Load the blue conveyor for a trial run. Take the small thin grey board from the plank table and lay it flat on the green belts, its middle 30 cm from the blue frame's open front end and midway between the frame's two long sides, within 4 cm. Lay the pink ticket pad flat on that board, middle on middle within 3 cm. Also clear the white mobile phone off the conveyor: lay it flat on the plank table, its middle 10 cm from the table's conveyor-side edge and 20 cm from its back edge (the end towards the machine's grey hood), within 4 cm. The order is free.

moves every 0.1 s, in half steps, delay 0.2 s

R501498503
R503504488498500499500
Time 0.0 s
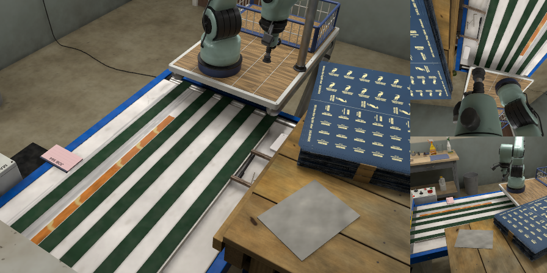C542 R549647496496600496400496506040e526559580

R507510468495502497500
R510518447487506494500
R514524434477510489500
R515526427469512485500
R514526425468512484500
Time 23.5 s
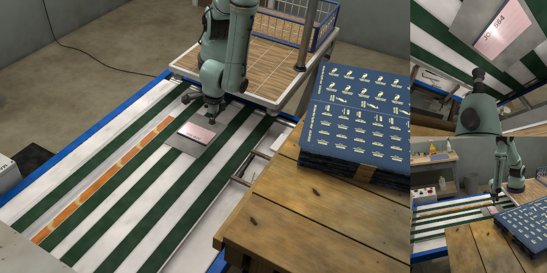C542 R516722515500600500458500591040e535582523

R611510469493432496500
R626510479495430493500
R630508490495434491500
R621506503495442488500e546502520
R600504513496454489500e535500519
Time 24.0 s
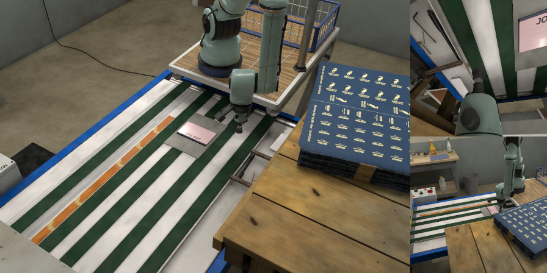C542 R547726508505600496411507545040e552585526

R583502516499466488500
R541500511498484495500
hold
hold
hold
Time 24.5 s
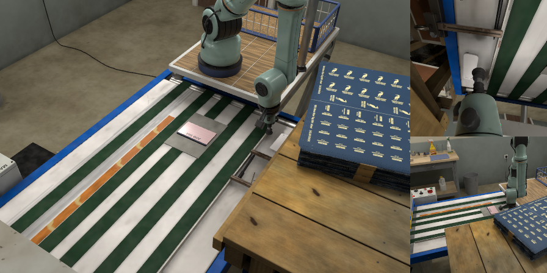C542 R563726510512599497403512521040e558585529

hold
R511514505503500499500
R524532510507500499500
R534550512514500498500
R538558514517500497460
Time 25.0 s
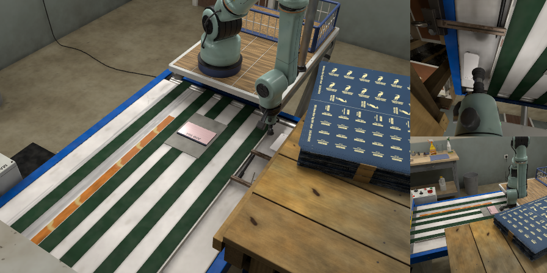C542 R566730511512599499403512521040e560588526

R528552511512500499500
R517542506
R509534504503500499500
R505526503
R504514502
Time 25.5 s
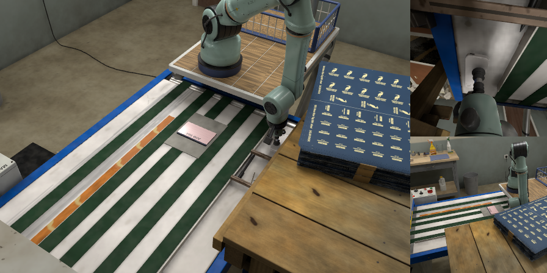C542 R572743513513599508403511522000e564601516

hold
hold
R490486497
R483468494498500499500
R483452489488500501500
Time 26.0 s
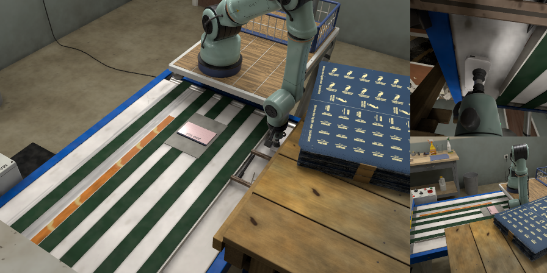C542 R572744512513599508403511522000e564601516

R489444486479500501500
R494440484472502502500
R496440485468502502500
R500448487474502503500
R499460488484502501500
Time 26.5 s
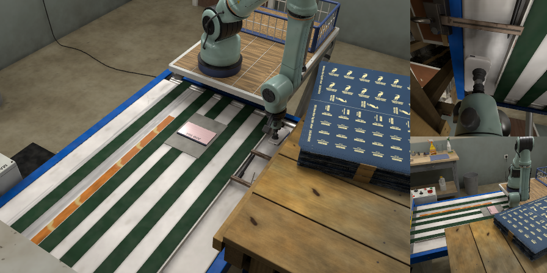C542 R569729508512599488403514521000e569588532

R498478495491500500500
hold
R502500501500500500500
R502500501
R498496499
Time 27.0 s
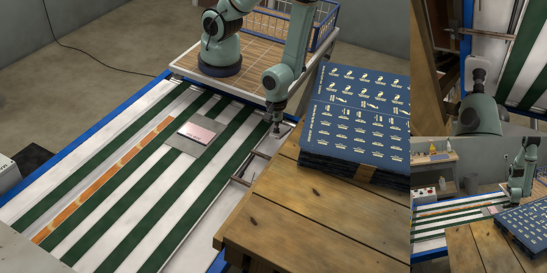C542 R569724507511597480403515520000e572585540

R490484488
R478470476
R464454460494500499500
R454442449487500498500
R449436444480502499500
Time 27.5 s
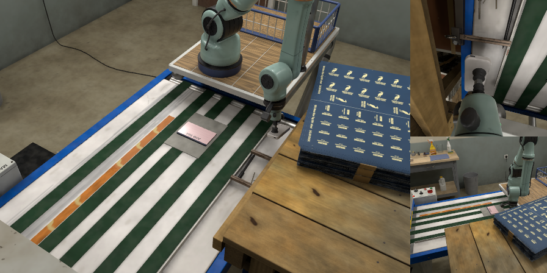C542 R564718501511597479403516520000e564581540

R449432440476502499500
R447432439479502501500
R447432439488502503500
R451432436495500506500
R456434430496500507500
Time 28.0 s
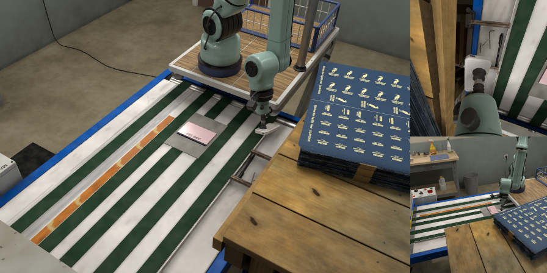C542 R550700485511592463403519518000e551571547

R463438424497502505500
R471440419496502503500
R480446413e460502481
R492452407497500501500e475510470
R507460403497500501500e483516461
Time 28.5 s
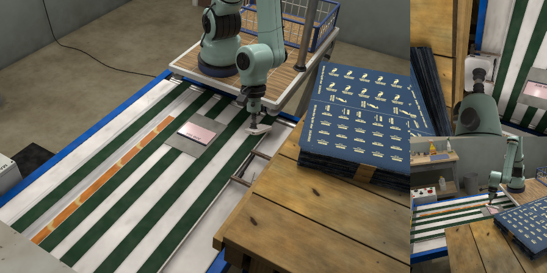C542 R540682460506591460403515519000e537568546

R516466403
R527474404507500499500
R535482406519500498500
R537494411527498500500
R537506420533498501500
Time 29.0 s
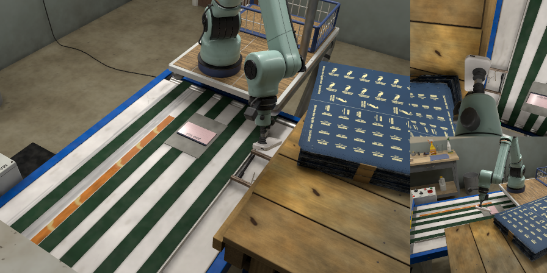C542 R546676436506594466403514520000e533576531

R534520430535500501500
R531536437535500501500
R525554448530500501500
R519564460524500501500
R512556479
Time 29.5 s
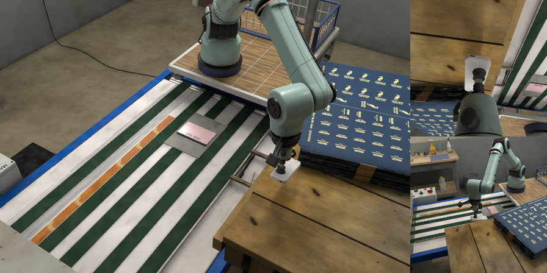C542 R554684418505600497403505522000e534600506

R503544495504498500500
R502534501500498500500
R502528501
R501516503
hold
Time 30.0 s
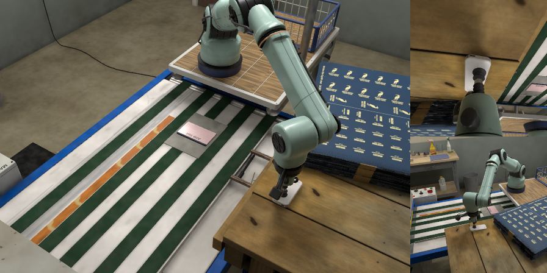C542 R556696414505600502402504521000e535611499

hold
R501504503501500503530
hold
R501502503e508500502
R501500503500500500500e508500502
R501496503
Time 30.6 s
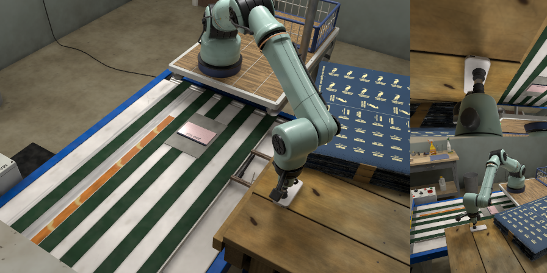C542 R556696415504600503402503521040e536611499

R501494503
R500482504
R499468506
R498454513492502498500
R497444521485502499500
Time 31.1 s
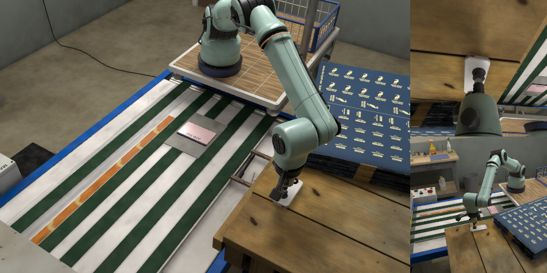C542 R556694415504600503402503521040e536609500

R495440529477500498500
R495442533470500497500
R492440534466500497500
R493442532466500497500
R493444532468502498500
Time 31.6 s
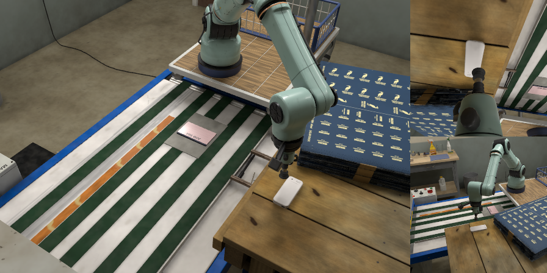C542 R554680421506598483403510521040e534589516

R496446531470502497500
R498452528479500498500
R496462522489500499500
R498478513496500500500
hold
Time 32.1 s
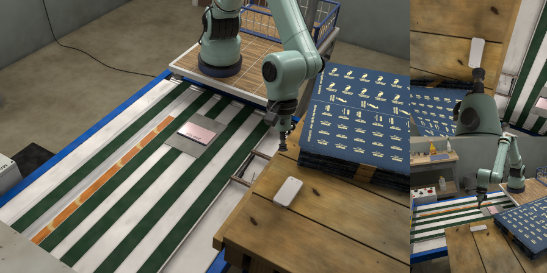C542 R553666428508591459403517518040e534576532

hold
hold
hold
hold
hold
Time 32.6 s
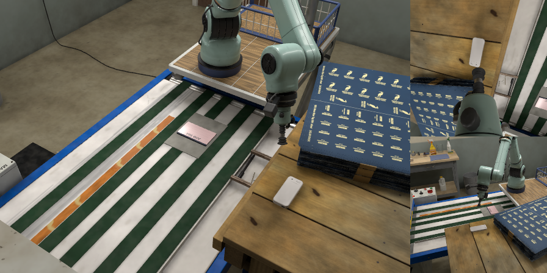C542 R553665429508590458403517518040e534575532

hold
hold
hold
hold
hold
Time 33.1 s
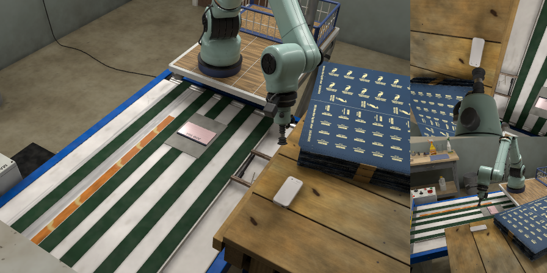C542 R553665429508590458403517518040e534575532

done
